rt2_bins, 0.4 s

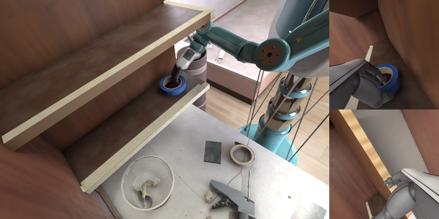R 440 -127 902, 10 95 -28, 100 -9 3, 96, tips 15 -12 123, 21 106 124, 4 106 125. L 546 22 272, 37 -9 -93, -52 -84 -13, 10, tips 17 -35 124, 20 -61 125, 5 -59 125. Camera 502 651 777, 14 -65 -75, -99 -3 -16

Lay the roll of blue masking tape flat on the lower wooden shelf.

0 128 128 128 128 128 128 0 128 128 128 128 128 128 128 128 128 128 128 121 128 128 128 255 128 128 128 128 128 128 128 128 128
